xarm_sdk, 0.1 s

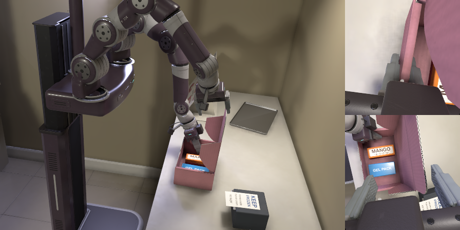R 506 -155 1120, 22 45 -87, 97 -2 24, 90. L 475 24 830, 46 -2 -89, -4 -100 0, 13. Base. Camera 477 -1278 1667, -9 88 -46, 99 15 8
right.set_servo_cartesian([506.0, -154.8, 1120.5, 164.8, -26.2, 96.0])
right.set_gripper_position(812)
left.set_servo_cartesian([475.4, 24.3, 830.1, 179.9, -27.2, -2.0])
left.set_gripper_position(120)
base.move(0.0, 0.0, 0.0)

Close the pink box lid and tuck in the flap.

right.set_servo_cartesian([532.6, -131.4, 1133.6, 166.5, -24.8, 94.6])
right.set_gripper_position(775)
left.set_servo_cartesian([474.5, 25.1, 824.5, 180.0, -27.0, -2.4])
left.set_gripper_position(1)
